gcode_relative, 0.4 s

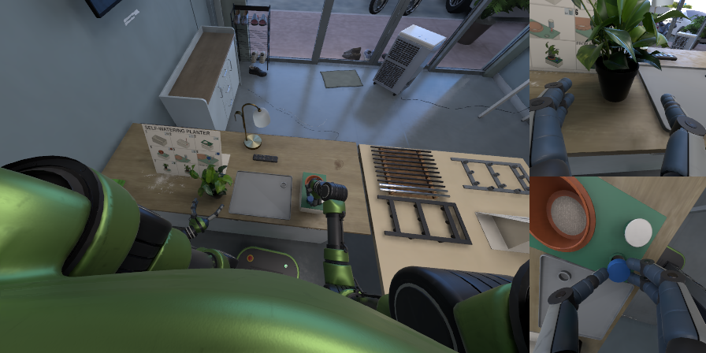R 451 -150 126, 0 0 -100, -85 -53 0, 23, tips 0 -20 144, 12 20 147, -12 20 146. L 333 357 80, 97 0 -26, 0 -100 0, 125, tips 0 71 146, 12 -70 147, -12 -70 146. Base. Head 11 62. Camera 94 13 956, 46 9 -88, 19 -98 0

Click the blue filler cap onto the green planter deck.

T1 G91 G1 X0.3 Y0.5 Z-0.8 A0.0 B0.0 C0.0 S8.0
T2 G91 G1 X0.0 Y0.0 Z0.0 A0.0 B0.0 C0.0 S124.4
